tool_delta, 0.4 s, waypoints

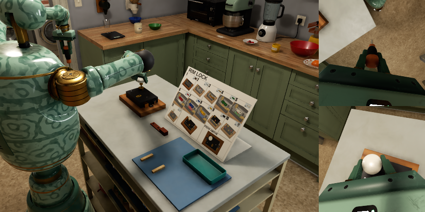R -100 672 1400, 23 81 53, 91 1 -42, 50. L -519 524 1455, 0 100 0, -99 0 15, 28. Base. Camera 797, 0 52 86, 100 0 0

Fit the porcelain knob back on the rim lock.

R494500508500500500490 L500500500500500500472 B500500500
